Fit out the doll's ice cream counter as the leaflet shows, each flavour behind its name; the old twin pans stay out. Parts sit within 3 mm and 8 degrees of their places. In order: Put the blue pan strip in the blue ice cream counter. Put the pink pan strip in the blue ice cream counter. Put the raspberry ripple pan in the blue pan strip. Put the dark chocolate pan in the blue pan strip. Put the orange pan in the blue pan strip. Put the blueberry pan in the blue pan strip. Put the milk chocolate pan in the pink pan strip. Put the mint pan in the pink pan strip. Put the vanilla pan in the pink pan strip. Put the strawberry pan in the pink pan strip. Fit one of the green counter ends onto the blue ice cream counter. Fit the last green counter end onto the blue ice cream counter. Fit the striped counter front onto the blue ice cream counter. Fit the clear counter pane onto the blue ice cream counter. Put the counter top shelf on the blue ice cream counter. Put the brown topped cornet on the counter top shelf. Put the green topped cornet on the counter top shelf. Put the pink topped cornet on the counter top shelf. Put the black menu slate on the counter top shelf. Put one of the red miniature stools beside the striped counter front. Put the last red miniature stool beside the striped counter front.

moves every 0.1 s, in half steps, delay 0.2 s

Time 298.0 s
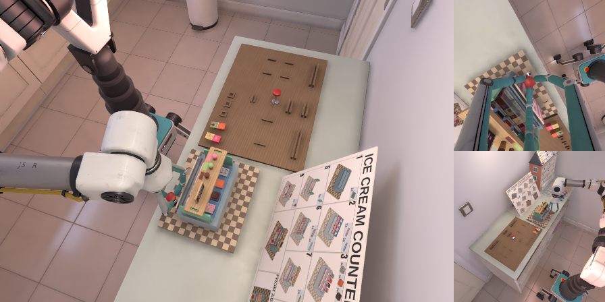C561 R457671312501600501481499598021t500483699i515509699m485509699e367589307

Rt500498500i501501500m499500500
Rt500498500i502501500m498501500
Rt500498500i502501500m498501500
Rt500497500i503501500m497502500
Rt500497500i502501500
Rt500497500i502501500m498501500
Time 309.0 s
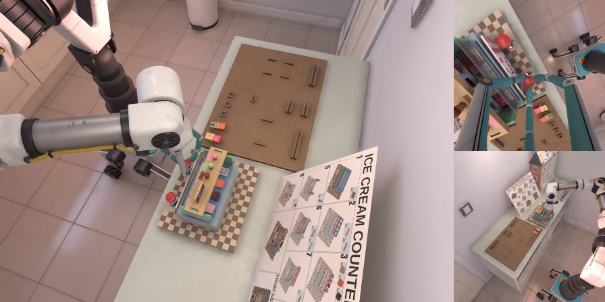C561 R465671336500600501481499598024t500482699i516509700m485509700e381585309

Rt500497500i503502500m497502500
Rm497502500
Rt500498500
hold
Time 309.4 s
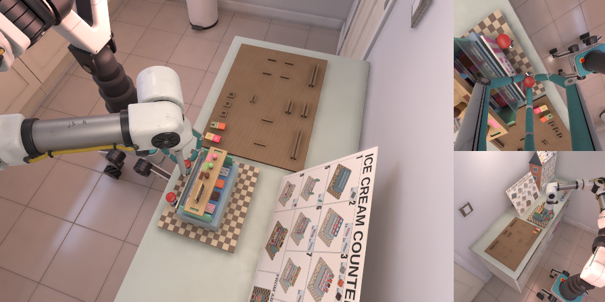C561 R465670336500600501481499598030t500478699i519510700m482511699e381585309

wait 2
R499488504
R499474504
R502452507
R505434512
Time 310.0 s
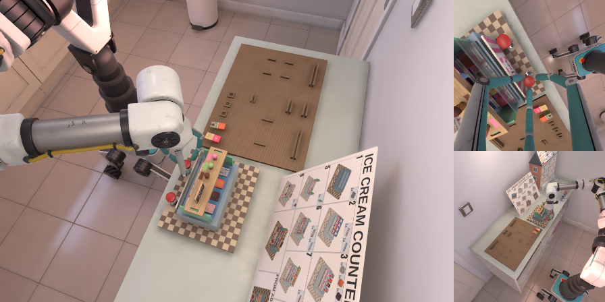C561 R465669336500600501481499598033t500477699i520511700m480512699e381584309

R518410527
R531394544
R543386560498498501500e552442531
R551388570e559438537
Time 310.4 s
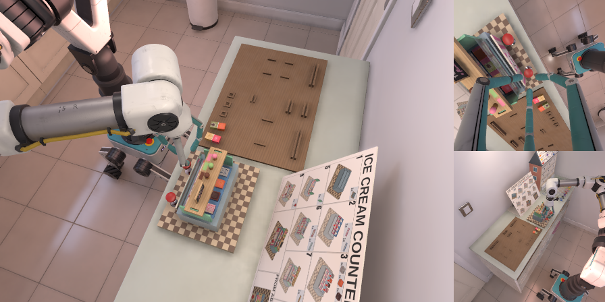C561 R467658338500600501481499598033t500477699i520511700m480512699e381582310

R554396575
R552410574
R546438565
R537466552
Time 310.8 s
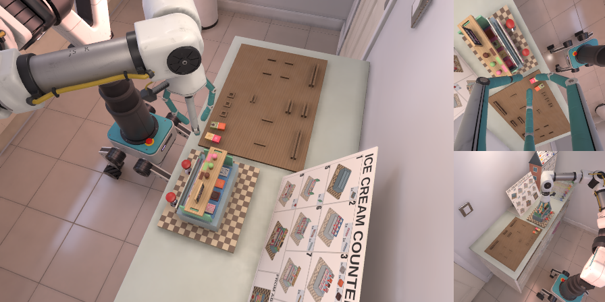C561 R476639349499600500480499598033t500477699i520511700m480512699e392571317

R523496534
R512514519
R502516509
hold
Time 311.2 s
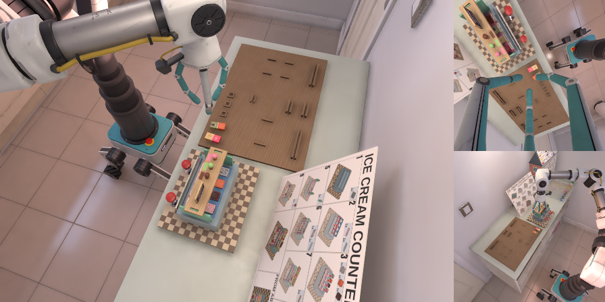C561 R482634358499600500480500598033t500477699i520511700m480512699e401567322

hold
hold
hold
hold
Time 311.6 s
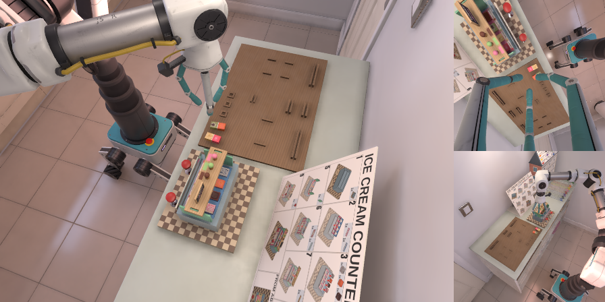C561 R482636358499600500480499598033t500477699i520511700m480512699e401567322

hold
hold
hold
hold
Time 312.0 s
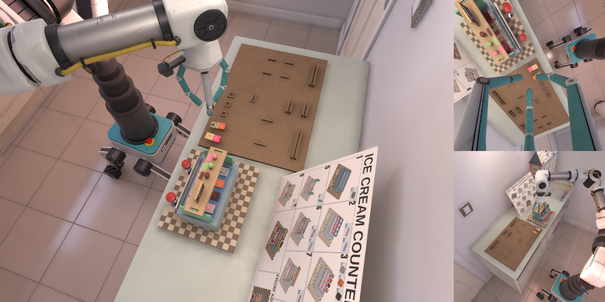C561 R482636358499600500480499598033t500477699i520511700m480512699e401567322

hold
hold
hold
hold
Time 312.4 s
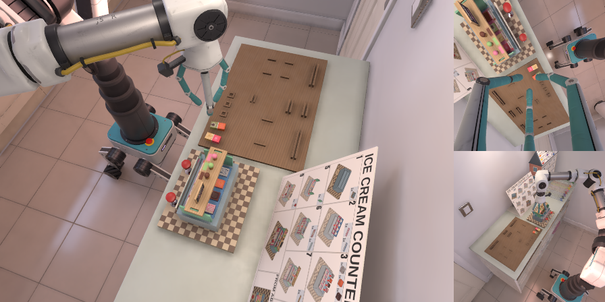C561 R482636358499600500480499598033t500477699i520511700m480512699e401567322

done
